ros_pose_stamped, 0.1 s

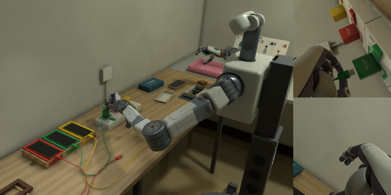R 458 -521 221, 70 11 -70, 70 10 71, 69, tips 15 5 124, 23 88 126, 6 89 125, -10 40 66, -22 40 59. L 693 238 112, 95 13 -29, -15 99 -3, 3, tips 18 -34 106, 19 -59 108, 6 -45 63, -10 -43 56, -22 -42 50. Base. Camera -246 1421 894, 45 -78 -44, -85 -52 5
right_pose: {position: {x: 0.4582, y: -0.5208, z: 0.2214}, orientation: {x: 0.602, y: 0.699, z: 0.293, w: 0.250}}
right_gripper: {position: 0.0687}
right_thumb: {thumb_x: 0.0146, thumb_y: 0.0048, thumb_z: 0.1241}
right_index: {index_x: 0.0233, index_y: 0.0885, index_z: 0.1257}
right_middle: {middle_x: 0.0062, middle_y: 0.0886, middle_z: 0.1253}
right_ring: {ring_x: -0.0098, ring_y: 0.0400, ring_z: 0.0658}
right_little: {little_x: -0.0215, little_y: 0.0395, little_z: 0.0594}
left_pose: {position: {x: 0.6931, y: 0.2376, z: 0.1115}, orientation: {x: -0.068, y: 0.799, z: 0.033, w: 0.596}}
left_gripper: {position: 0.0032}
left_thumb: {thumb_x: 0.0182, thumb_y: -0.0338, thumb_z: 0.1057}
left_index: {index_x: 0.0186, index_y: -0.0593, index_z: 0.1078}
left_middle: {middle_x: 0.0063, middle_y: -0.0448, middle_z: 0.0630}
left_ring: {ring_x: -0.0100, ring_y: -0.0430, ring_z: 0.0556}
left_little: {little_x: -0.0218, little_y: -0.0418, little_z: 0.0505}
base: {forward: 0.0000, left: 0.0000, turn_left: 0.000}

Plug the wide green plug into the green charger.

right_gripper: {position: 0.0685}
right_thumb: {thumb_x: 0.0140, thumb_y: 0.0054, thumb_z: 0.1237}
right_middle: {middle_x: 0.0062, middle_y: 0.0892, middle_z: 0.1254}
right_ring: {ring_x: -0.0098, ring_y: 0.0399, ring_z: 0.0657}
right_little: {little_x: -0.0214, little_y: 0.0395, little_z: 0.0595}
left_pose: {position: {x: 0.6933, y: 0.2370, z: 0.1092}, orientation: {x: -0.067, y: 0.799, z: 0.029, w: 0.596}}
left_gripper: {position: 0.0000}
left_thumb: {thumb_x: 0.0190, thumb_y: -0.0397, thumb_z: 0.1018}
left_index: {index_x: 0.0186, index_y: -0.0541, index_z: 0.1064}
left_middle: {middle_x: 0.0063, middle_y: -0.0448, middle_z: 0.0629}
left_ring: {ring_x: -0.0101, ring_y: -0.0425, ring_z: 0.0560}
left_little: {little_x: -0.0215, little_y: -0.0418, little_z: 0.0505}
